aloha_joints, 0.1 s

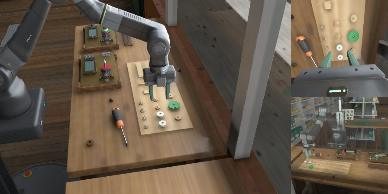R joints 10 50 64 0 66 -99, 650 -165 97, 0 1 -100, 100 -1 0, 48. Torso joints 503. Base. Camera 480 -1080 815, 10 79 -61, 99 -16 -4
[0.168, 0.872, 1.111, 0.007, 1.156, -1.731, 0.44, 0.503, 0.000, 0.000, 0.000]

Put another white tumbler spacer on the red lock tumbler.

[0.173, 0.922, 1.127, 0.004, 1.086, -1.734, 0.44, 0.503, 0.000, 0.000, 0.000]
